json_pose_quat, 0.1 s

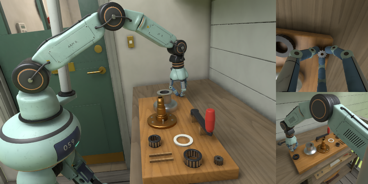R 471 427 56, 4 7 -100, 100 -1 4, 17, tips 0 -16 147, 14 9 146, -15 8 146. Camera 587 -465 414, -36 87 -34, 93 34 -11
{"arm": {"position": [0.471, 0.427, 0.056], "rotation": [0.009, -0.708, -0.705, -0.038], "gripper": 0.017, "thumb": [0.000, -0.016, 0.147], "index": [0.014, 0.009, 0.146], "middle": [-0.015, 0.008, 0.146]}}

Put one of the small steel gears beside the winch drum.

{"arm": {"position": [0.471, 0.425, 0.079], "rotation": [0.005, -0.694, -0.717, -0.065], "gripper": 0.003, "thumb": [0.000, 0.000, 0.138], "index": [-0.006, -0.003, 0.133], "middle": [0.005, -0.003, 0.134]}}
